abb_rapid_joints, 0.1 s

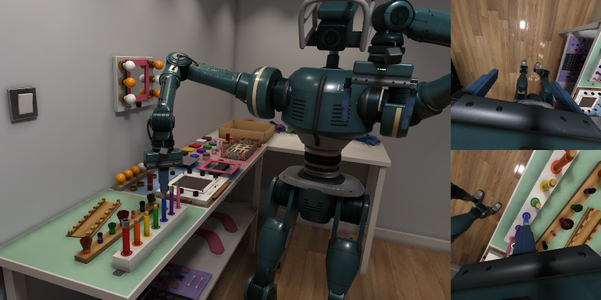R joints -49 113 23 109 99 -57 -23, 399 -383 147, 3 5 -100, 80 -60 -1, 0. L joints 133 43 -102 107 -56 98 -117, 379 173 438, 0 0 -100, 0 -100 0, 110. Torso joints 458. Base. Camera 1166 226 556, -85 -45 -27, -48 88 5
T_ROB_R: MoveAbsJ [-48.7,113.4,23.4,108.6,99.0,-56.5,-23.4], vmax, fine, tool0;
T_ROB_R: g_MoveTo 0.0;
T_ROB_L: MoveAbsJ [132.9,43.3,-102.5,106.7,-55.6,98.1,-117.4], vmax, fine, tool0;
T_ROB_L: g_MoveTo 110.0;
Set_torso [457.8];
Set_base [0.0,0.0,0.0];

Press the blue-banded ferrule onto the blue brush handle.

T_ROB_R: MoveAbsJ [-52.2,114.7,23.8,107.1,99.1,-53.7,-23.7], vmax, fine, tool0;
T_ROB_R: g_MoveTo 0.2;
T_ROB_L: MoveAbsJ [132.6,42.7,-102.6,106.1,-55.7,98.1,-117.6], vmax, fine, tool0;
Set_base [0.2,-0.1,0.0];
